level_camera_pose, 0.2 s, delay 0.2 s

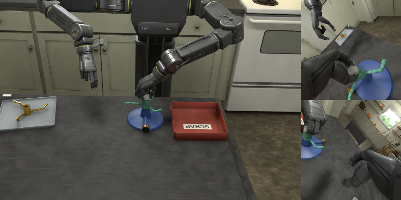R -212 669 1106, 0 100 0, 33 0 -94, 46, tips 13 10 104, 20 68 105, 5 69 105, -8 34 55, -17 33 50. L 9 732 1108, 2 100 0, 100 -2 -2, 21, tips 13 -23 104, 20 -56 105, 6 -56 104, -9 -33 53, -18 -33 47. Base. Camera 1608, 2 56 83, 100 -4 0
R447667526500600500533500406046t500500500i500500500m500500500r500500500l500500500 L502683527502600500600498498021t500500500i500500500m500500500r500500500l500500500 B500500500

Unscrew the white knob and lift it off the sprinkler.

Ri500499500 L502683527501600501573499568006t502486496i499506498m499506498r500500497l500500498
